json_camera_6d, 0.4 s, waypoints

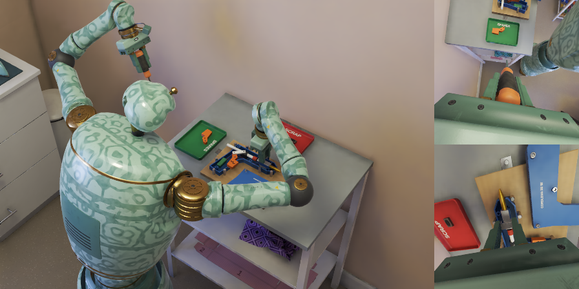R 164 43 2016, 4 68 74, -59 61 -53, 23. L -262 -278 2076, 32 84 43, -67 52 -53, 31. Base. Camera 1514, 0 -71 -70
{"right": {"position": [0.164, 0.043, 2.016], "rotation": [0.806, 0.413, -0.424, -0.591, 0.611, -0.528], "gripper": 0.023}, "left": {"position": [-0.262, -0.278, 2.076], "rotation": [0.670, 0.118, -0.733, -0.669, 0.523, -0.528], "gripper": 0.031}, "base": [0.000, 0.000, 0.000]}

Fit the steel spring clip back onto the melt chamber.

{"right": {"position": [0.163, 0.051, 2.022], "rotation": [0.804, 0.415, -0.426, -0.589, 0.657, -0.471], "gripper": 0.000}, "left": {"position": [-0.262, -0.277, 2.075], "rotation": [0.670, 0.118, -0.733, -0.669, 0.524, -0.527], "gripper": 0.000}, "base": [0.000, 0.000, 0.000]}
